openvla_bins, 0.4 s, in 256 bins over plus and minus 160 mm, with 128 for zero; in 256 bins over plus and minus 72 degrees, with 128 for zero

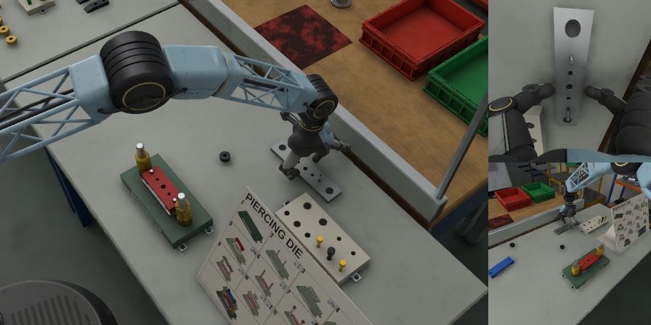R 168 10 1540, 1 59 81, 77 -52 36, 53, tips 0 -39 162, 30 122 159, 0 37 165, -30 125 157. Base. Camera 2118, 0 -59 -80

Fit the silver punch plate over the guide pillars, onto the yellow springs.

128 135 138 128 128 128 90 128 128 128 128 128 128 128 128 128 128 128 128 128 128 128
